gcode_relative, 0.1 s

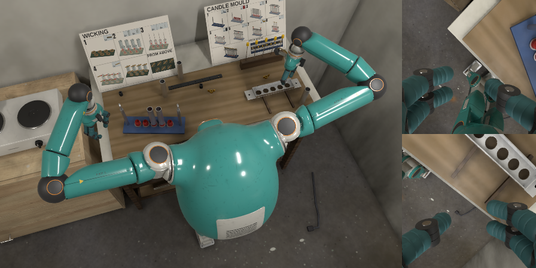R 299 -369 1107, 1 1 -100, 68 -73 0, 35, tips 0 -27 146, 12 25 147, -12 25 147. L 256 417 1123, 0 1 -100, 69 -73 0, 31, tips 0 24 145, 12 -23 147, -12 -24 146. Base. Camera -428 188 2193, 46 -11 -88, -27 -96 -2

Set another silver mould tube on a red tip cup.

T1 G91 G1 X-2.7 Y-27.0 Z-10.9 A0.0 B0.0 C0.0 S35.0
T2 G91 G1 X0.0 Y0.0 Z0.0 A0.0 B0.0 C0.0 S30.7
